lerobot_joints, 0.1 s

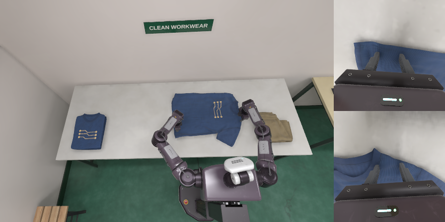R joints 82 19 -119 27 -67 24 7, 638 -326 30, 0 0 -100, -99 -14 0, 52. L joints 87 38 -114 73 -64 5 45, 552 269 31, 0 0 -100, 99 14 0, 52. Torso joints 757. Base. Camera -15 298 1554, 44 4 -90, -1 -100 -4
{"right_j1.pos": 81.5, "right_j2.pos": 18.6, "right_j3.pos": -119.3, "right_j4.pos": 26.6, "right_j5.pos": -66.7, "right_j6.pos": 24.2, "right_j7.pos": 7.1, "right_grip.pos": 48, "left_j1.pos": 87.2, "left_j2.pos": 37.7, "left_j3.pos": -114.2, "left_j4.pos": 73.3, "left_j5.pos": -64.4, "left_j6.pos": 4.7, "left_j7.pos": 45.2, "left_grip.pos": 47, "t1.pos": 757.4, "forward.pos": 0.0, "left.pos": 0.0, "turn_left.pos": 0.0}

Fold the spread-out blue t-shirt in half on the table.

{"right_j1.pos": 80.3, "right_j2.pos": 17.3, "right_j3.pos": -120.1, "right_j4.pos": 24.2, "right_j5.pos": -65.7, "right_j6.pos": 25.1, "right_j7.pos": 7.0, "right_grip.pos": 48, "left_j1.pos": 86.2, "left_j2.pos": 37.1, "left_j3.pos": -114.2, "left_j4.pos": 72.2, "left_j5.pos": -63.5, "left_j6.pos": 4.5, "left_j7.pos": 44.9, "left_grip.pos": 47, "t1.pos": 757.5, "forward.pos": 0.2, "left.pos": 0.0, "turn_left.pos": 0.0}
